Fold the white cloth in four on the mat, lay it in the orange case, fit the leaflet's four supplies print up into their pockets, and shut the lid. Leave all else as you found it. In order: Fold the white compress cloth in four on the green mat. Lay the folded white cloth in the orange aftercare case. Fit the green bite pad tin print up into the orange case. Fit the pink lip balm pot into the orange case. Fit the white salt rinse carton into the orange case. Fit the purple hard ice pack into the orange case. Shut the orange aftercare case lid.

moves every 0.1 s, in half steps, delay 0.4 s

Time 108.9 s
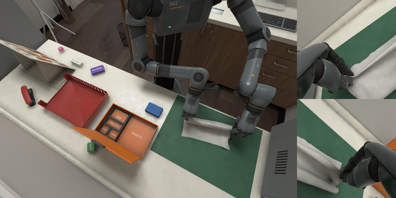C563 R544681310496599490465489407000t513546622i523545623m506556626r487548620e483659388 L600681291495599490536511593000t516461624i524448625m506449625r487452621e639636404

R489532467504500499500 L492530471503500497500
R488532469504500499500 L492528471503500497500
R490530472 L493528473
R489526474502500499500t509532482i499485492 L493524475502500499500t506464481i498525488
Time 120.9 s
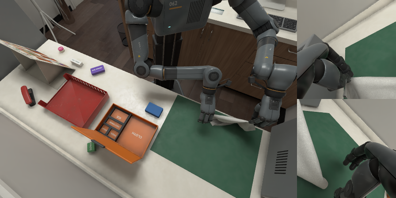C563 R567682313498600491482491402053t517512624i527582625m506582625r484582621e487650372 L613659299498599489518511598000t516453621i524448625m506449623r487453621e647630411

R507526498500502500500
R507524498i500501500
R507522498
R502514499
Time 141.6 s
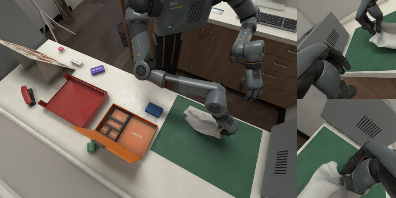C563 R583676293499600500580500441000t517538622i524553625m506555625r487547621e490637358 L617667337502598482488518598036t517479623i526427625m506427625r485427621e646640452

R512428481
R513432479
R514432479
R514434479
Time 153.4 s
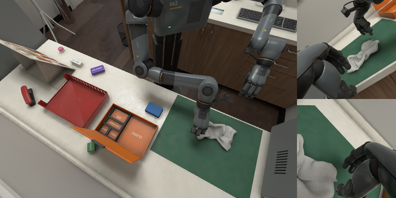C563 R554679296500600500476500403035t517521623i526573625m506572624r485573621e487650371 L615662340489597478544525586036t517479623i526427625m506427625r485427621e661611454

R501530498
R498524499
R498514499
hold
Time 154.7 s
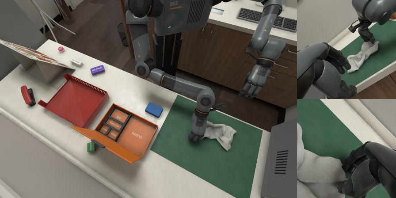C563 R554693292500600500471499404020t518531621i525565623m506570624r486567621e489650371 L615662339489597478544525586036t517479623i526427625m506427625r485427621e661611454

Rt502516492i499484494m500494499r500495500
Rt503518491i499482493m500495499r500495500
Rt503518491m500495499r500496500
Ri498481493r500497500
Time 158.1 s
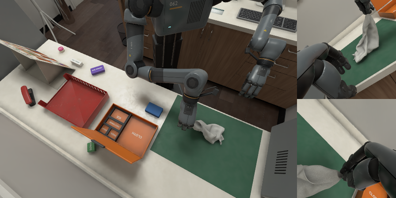C563 R534660296500600499472499404000t516549620i524557626m506552623r487549621e475649371 L615662339489597478544525586036t517479623i526427625m506427625r485427621e661611454

Rr500504500
hold
R501504502t506522487i498481490m500491495
R503524505t504509495i499492496m500499498r499509501
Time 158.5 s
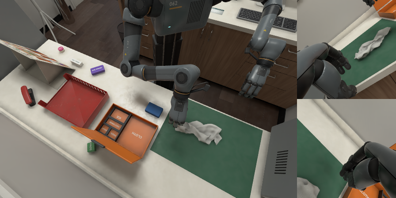C563 R525655298500600500472500404000t515551619i524552624m506554624r487548621e469648372 L615662339489597478544525586036t517479623i526427625m506427625r485427621e661611454

R504548507500502500500t501482503i501514502m500512501r498518501
R505570510t498466504i502526502m500525502r498528500
R509584513500504500500t497461504i503529502m500522502r498520500
R508592515t500471502i502520500m500516501e490518535
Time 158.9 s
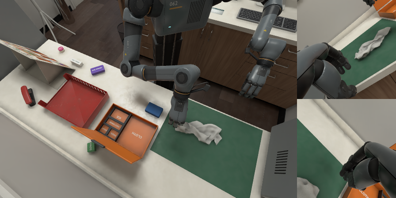C563 R526655298500600500472500404000t515551619i524552624m506554624r487551621e469648372 L615662339489597478544525586036t517479623i526427625m506427625r485427621e661611454

R508590515499502498500t502486500m500509500r499506499e489516530
R507582512499502498500i500502499e492514527
R505572510500502500500t501499500m500503499e498510520
R504556507
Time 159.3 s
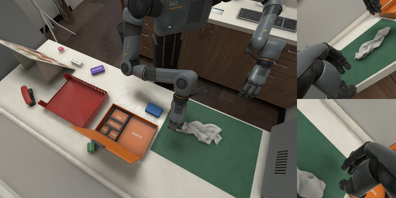C563 R527669300499600500470500405034t514524623i526574627m506574626r485576622e468652378 L615662339489597478544525586036t517479623i526427625m506427625r485427621e661611454

R501540502t501501500i500499499
R500530500
R500526500
hold
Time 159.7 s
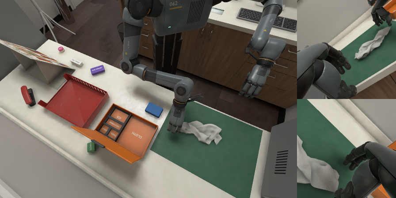C563 R528688303500600500469499405056t516510623i527583626m506582625r484582621e467655383 L615662339489597478544525586036t517479623i526427625m506427625r485427621e661611454

R499506502
hold
Rt500500501
R502506501
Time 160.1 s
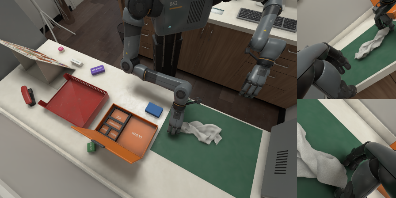C563 R528695303499600499468499405054t517511623i527582625m506582624r484582621e467656385 L615662339489597478544525586036t517479623i526427625m506427625r485427621e661611454

R504504499
R509504497m500499500
R514504496
R516506496t502500500
R509506497m500500501
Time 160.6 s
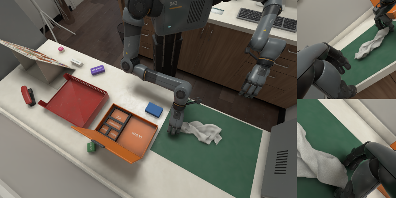C563 R529695303500600499468499405054t516512624i527582625m506582624r484582621e468656385 L615662340489597478544525586036t517479623i526427625m506427625r485427621e661611454

Rt504501500
Rt503501500i500499500r500496500
R504508499t502510500i500494500m500498500r501494500
Rt502520498i499489499m500495499
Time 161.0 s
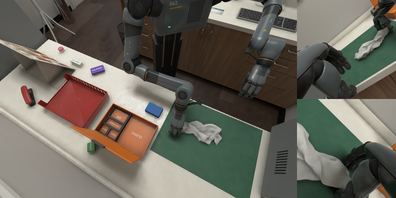C563 R530695302500600500468499405054t514511624i527582625m506582624r484582621e469656384 L615662340489597478544525586036t517479623i526427625m506427625r485427621e661611454

Rt502525496i499487498m500493498r500496500
R501508498t504534492i499484497m500489498r500496500
Rt503525494m500490499r501494500
Rt501508498i500495499r501492500
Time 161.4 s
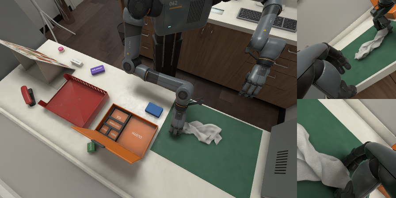C563 R531695302500600499468499405049t515513624i526576624m506580624r485577621e470656384 L615662340489597478544525586036t517479623i526427625m506427625r485427621e661611454

Rt499495503i500500501m500494501r501491500
Rt499490504i500502502m500496501r501493500
Rt499491503i500502502m500497501r500497500
Rt500490502i500505501m500500501r500503500
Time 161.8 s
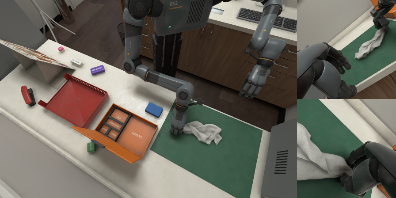C563 R531695301500600499468499405007t519543618i525562622m506571623r485572621e470656384 L615662339489597478544525586036t517479623i526427625m506427625r485427621e661611454

Rt499487502i501508501m500503501r499508500
Rt499487502i501509501m500504501r499509500
Rt499488502i501508501m500505501
Rt499488502i501507501m500505501
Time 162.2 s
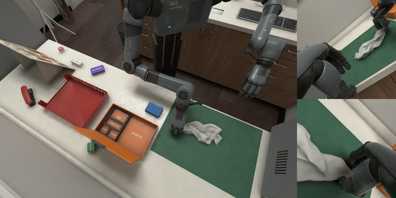C563 R531695302499600499469499405017t517533622i525564624m506570624r486565621e470656384 L615662340489597478544525586036t517479623i526427625m506427625r485427621e661611454

Rt499488501i501506500m500505500
Rt499487501
Rt499487501
Rt499487501i500499500m500501501
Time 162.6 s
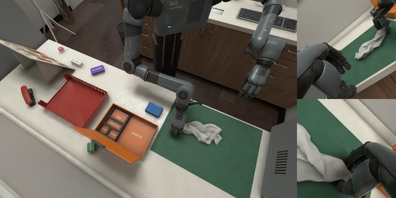C563 R531695302500600499468499405030t517526623i526573625m506572624r485574621e470656384 L615662340489597478544525586036t517479623i526427625m506427625r485427621e661611454

Rt499497501i500496500m500496501r500497500
Rt499500500i500495500m500496500
Ri500495500m500495500
Rt501511498i500495499m500496499
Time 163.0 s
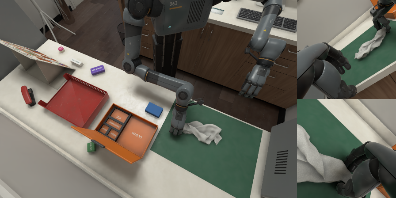C563 R531695301500600499468499405038t517522623i526577625m506576624r485574621e470656384 L615662339489597478544525586036t517479623i526427625m506427625r485427621e661611454

Rt502521495i499491498m500494498r500497500
Rt502525493i499489497m500493498
Rt503530490i499486497m500490498r500496500
Rt501513496i499492498m500493499r500496500
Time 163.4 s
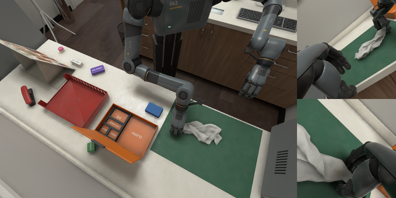C563 R531695302500600499468499405035t517521623i526572625m506574625r485572621e470656384 L615662340489597478544525586036t517479623i526427625m506427625r485427621e661611454

Rt501507498i500494499m500492499r500495500
Rt501504500i499493499m500495500r500495500
Rt501506498i499491498m500495500r500496500
Rt501507498m500495500r500496500
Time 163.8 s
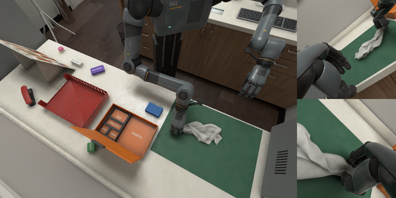C563 R531695301500600499468499405002t518546617i525561622m506567623r486568621e470656384 L615662339489597478544525586036t517479623i526427625m506427625r485427621e661611454

Rt501510496i499488496m500494499r500496500
Rt501511495i499488496m500494498
Rt502515493i499485495m500493497r500497500
Rt502519491i499483494m500491497
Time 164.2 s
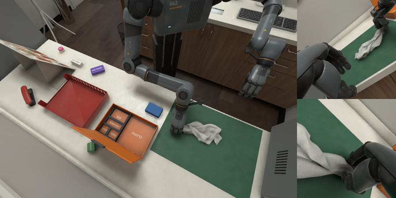C563 R531695302500600499468499405000t519546618i525562623m506562623r486563621e470656384 L615662340489597478544525586036t517479623i526427625m506427625r485427621e661611454

Rt503519490i499482493
Rt503520490i498481493r500499500
Rt503521489i498480492m500491496r500498500
hold
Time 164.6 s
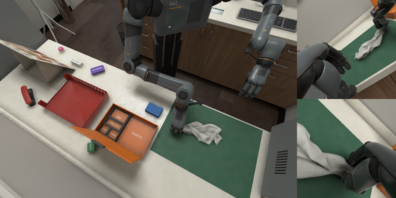C563 R531695302500600499468499405000t519546618i525561624m506560623r486559621e470656384 L615662340489597478544525586036t517479623i526427625m506427625r485427621e661611454

R500504500
R502488499i498479492m500490496r500499500
R507468498
R509452497t503521488
R509450498t503522488i498479491m500490496r500499500
R508452500e505492483
R507456498t503523488r500499500
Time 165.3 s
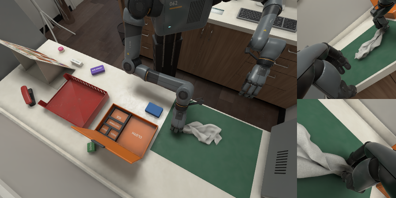C563 R531693302500600499468499405000t519547619i525561625m506559624r487556621e470656383 L615662339489597478544525586036t517479623i526427625m506427625r485427621e661611454

R503474497i498478491r500499500
R502492499
Rm500489495r500499500
Rt503523487
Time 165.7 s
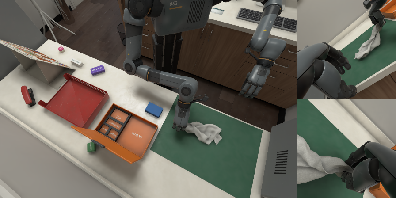C563 R533684301500600499468499405000t518547619i525561625m506559624r487555621e472655381 L615662340489597478544525586036t517479623i526427625m506427625r485427621e661611454

R500496500
R507476498496496501500i498477490
R514450494491492502500
R522430490489490503500
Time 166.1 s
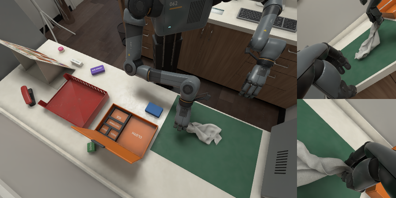C563 R534681301500600500468500405000t518547620i525561625m506559624r487554621e472654379 L615662339489597478544525586036t517479623i526427625m506427625r485427621e661611454

R527420487489488503500
R529416488487486502500e511476464
R527416487486486504500
R527416487484488504500
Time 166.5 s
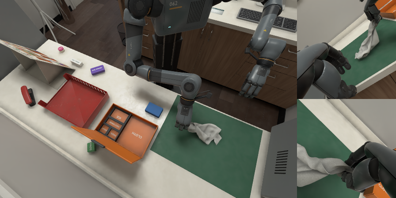C563 R536675300499600496471496404000t518547620i525561625m506559624r487554621e473653378 L615662339489597478544525586036t517479623i526427625m506427625r485427621e661611454

R527416487483488501500
R529416488481486501500
R529416488479488502500e510470467
R529416488477488501500e510468467
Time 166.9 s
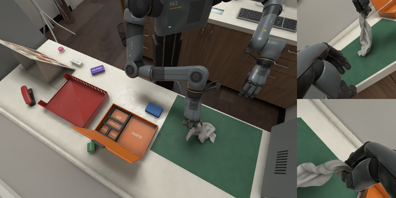C563 R542657297497599487481486403000t518547620i525561625m506559624r487554621e476648370 L615662339489597478544525586036t517479623i526427625m506427625r485427621e661611454

R529418488477488501500e511468470
R529418488477488501500e513468470
R529420488477490501500e512468472
R524428488479490500500
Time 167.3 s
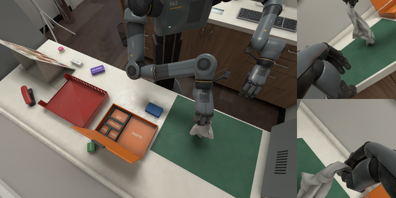C563 R548639294498596473490473404000t518547620i525561625m506559624r487554621e479643363 L615662339489597478544525586036t517479623i526427625m506427625r485427621e661611454

R520442489484492499500t503523487
R510466495490494499500
hold
R500500500500500500500
